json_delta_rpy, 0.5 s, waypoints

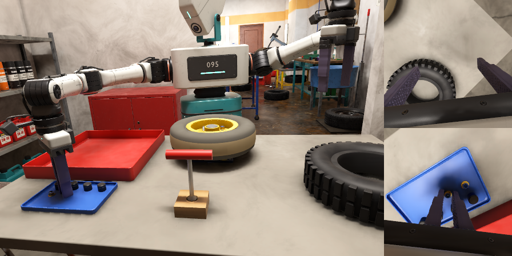R 569 -472 870, 0 0 -100, -79 -61 0, 18. L 463 316 1078, 0 1 -100, -53 85 0, 128. Base. Camera 1179 -169 1197, -95 6 -29, 8 99 -6

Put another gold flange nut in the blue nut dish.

{"right": {"position": {"x": -26.8, "y": 59.2, "z": 54.7}, "rotation": {"roll": -0.1, "pitch": -0.2, "yaw": -19.0}}, "left": {"position": {"x": 0.3, "y": -0.1, "z": 0.0}, "rotation": {"roll": -0.1, "pitch": -0.1, "yaw": -0.2}}, "base": {"forward": 0.1, "left": 0.0, "turn_left": 0.0}}
